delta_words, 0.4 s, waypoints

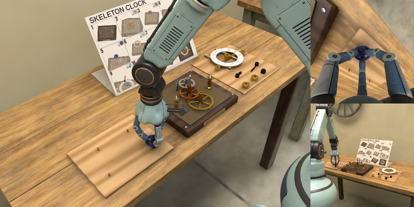R -28 703 648, 0 100 0, -61 0 -79, 27, tips 0 -21 147, 19 11 147, -19 11 147. Base. Camera 758, -2 66 75, 100 3 0

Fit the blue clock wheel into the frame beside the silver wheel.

R right 0 close 19t500511500i491495500m509495500 B500500500
